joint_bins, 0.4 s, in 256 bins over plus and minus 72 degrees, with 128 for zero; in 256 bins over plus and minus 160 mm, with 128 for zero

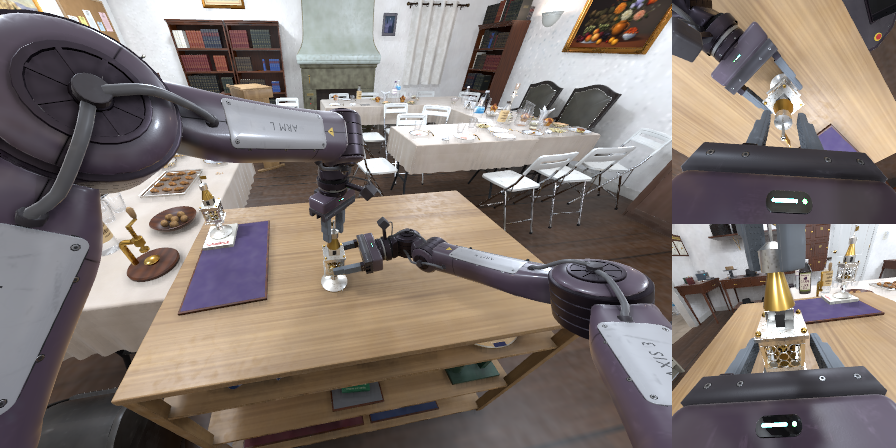R joints 82 29 -114 64 16 62 -99, 585 16 94, -16 97 -18, 99 16 0, 74. L joints 132 -6 -141 68 -52 58 -143, 582 21 195, 0 0 -100, -79 61 0, 38. Torso joints 681. Base. Camera 144 1 556, 79 3 -61, 3 -100 0

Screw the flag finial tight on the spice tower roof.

128 130 128 128 128 130 128 171 130 127 127 127 128 131 127 111 128 128 128 128
